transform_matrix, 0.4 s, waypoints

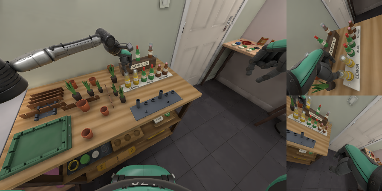R 391 -370 271, 0 0 -100, 98 18 0, 10, tips 15 29 125, 15 65 125, 6 43 74, -10 40 66, -21 39 59. L 649 96 130, -1 0 -100, -90 43 1, 21, tips 15 -22 125, 15 -72 126, 6 -43 74, -10 -40 66, -21 -39 59. Base. Head 0 42. Camera 132 0 462, 66 0 -75, 0 -100 0
right matrix: -0.176 0.984 -0.001 0.391 0.984 0.176 0.001 -0.370 0.001 0.000 -1.000 0.271; gripper: 0.010; thumb: 0.015 0.029 0.125; index: 0.015 0.065 0.125; middle: 0.006 0.043 0.074; ring: -0.010 0.040 0.066; little: -0.021 0.039 0.059
left matrix: -0.427 -0.904 -0.014 0.649 -0.904 0.427 0.002 0.096 0.004 0.013 -1.000 0.130; gripper: 0.021; thumb: 0.015 -0.022 0.125; index: 0.015 -0.072 0.126; middle: 0.006 -0.043 0.074; ring: -0.010 -0.040 0.066; little: -0.021 -0.039 0.059
base: 0.000 0.000 0.000
head: 0.000 0.733

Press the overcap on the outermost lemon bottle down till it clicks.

right matrix: -0.176 0.984 0.000 0.391 0.984 0.176 0.001 -0.370 0.001 0.000 -1.000 0.272; index: 0.015 0.064 0.125; middle: 0.006 0.044 0.074; little: -0.022 0.040 0.059
left matrix: -0.426 -0.905 -0.001 0.649 -0.905 0.426 -0.003 0.095 0.003 0.000 -1.000 0.134; gripper: 0.023; thumb: 0.015 -0.020 0.124
